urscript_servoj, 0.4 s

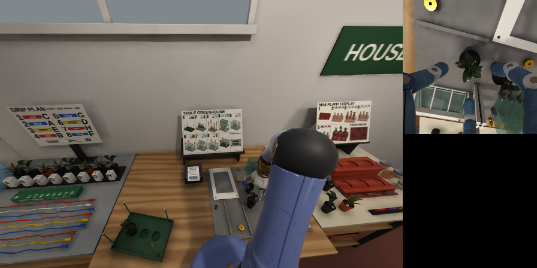R joints 22 18 -7 122 3 40 -14, 392 -175 155, 0 0 -100, 96 -28 0, 68, tips 0 -42 147, 36 21 146, -36 21 147. Torso joints 584. Base. Camera 27 142 804, 81 -8 -58, -9 -100 0
servoj([0.3813, 0.3193, -0.1166, 2.1319, 0.0545, 0.6905, -0.2528])
rq_move(133)
set_thumb([0.000, -0.042, 0.147])
set_index([0.036, 0.021, 0.146])
set_middle([-0.036, 0.021, 0.147])
set_torso([0.584])
set_base([0.000, 0.000, 0.0000])

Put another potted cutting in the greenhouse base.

servoj([0.3864, 0.3709, -0.1112, 2.1540, 0.0651, 0.6150, -0.2625])
